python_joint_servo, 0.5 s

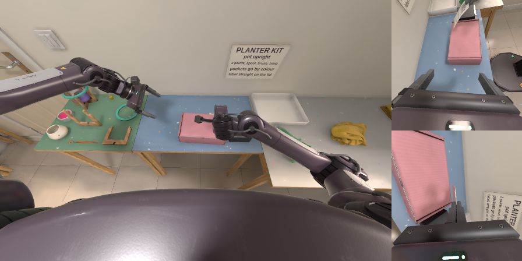R joints 34 40 -55 123 -42 -80 17, 514 -101 197, 77 -5 -64, 64 -4 77, 0. L joints 98 57 -113 87 -42 34 33, 563 197 206, 11 -66 -75, -97 8 -21, 110. Torso joints 769. Base. Head 0 58. Camera 125 1 685, 53 0 -85, 0 -100 0
right.servo_j([0.596, 0.706, -0.951, 2.142, -0.727, -1.400, 0.290])
right.gripper.move(0.000)
left.servo_j([1.704, 0.987, -1.968, 1.526, -0.735, 0.602, 0.577])
left.gripper.move(0.110)
torso.move(0.769)
base.move(0.000, 0.000, 0.000)
head.move(0.001, 1.014)

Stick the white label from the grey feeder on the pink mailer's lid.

right.servo_j([0.713, 0.512, -1.096, 1.986, -0.672, -1.487, 0.299])
left.servo_j([1.704, 0.988, -1.968, 1.529, -0.735, 0.601, 0.578])
